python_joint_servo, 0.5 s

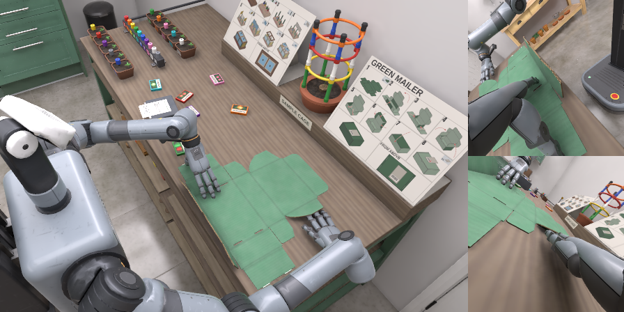R joints 42 29 -10 55 81 -77 -72, 673 -221 769, 7 23 -97, 31 92 24, 28, tips 59 103 74, 33 142 97, 6 152 101, -22 144 97. L joints 11 52 -19 123 77 -84 -47, 444 203 802, 1 13 -99, -2 99 13, 96, tips 16 18 120, 33 -143 96, 6 -156 98, -22 -144 97. Torso joints 589. Base. Camera 144 -531 1819, 35 56 -75, 86 -51 2
right.servo_j([0.740, 0.502, -0.179, 0.954, 1.412, -1.347, -1.252])
right.gripper.move(0.028)
right.move_thumb(0.059, 0.103, 0.074)
right.move_index(0.033, 0.142, 0.097)
right.move_middle(0.006, 0.152, 0.101)
right.move_ring(-0.022, 0.144, 0.097)
left.servo_j([0.194, 0.915, -0.328, 2.139, 1.343, -1.466, -0.813])
left.gripper.move(0.096)
left.move_thumb(0.016, 0.018, 0.120)
left.move_index(0.033, -0.143, 0.096)
left.move_middle(0.006, -0.156, 0.098)
left.move_ring(-0.022, -0.144, 0.097)
torso.move(0.589)
base.move(0.000, 0.000, 0.000)

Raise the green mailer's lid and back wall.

right.servo_j([0.807, 0.402, -0.243, 0.941, 1.373, -1.327, -1.215])
right.move_thumb(0.058, 0.104, 0.074)
right.move_index(0.033, 0.143, 0.096)
left.servo_j([0.198, 0.911, -0.354, 2.115, 1.328, -1.469, -0.823])
left.move_thumb(0.017, 0.014, 0.121)
left.move_index(0.033, -0.142, 0.097)
left.move_middle(0.006, -0.149, 0.105)
torso.move(0.588)
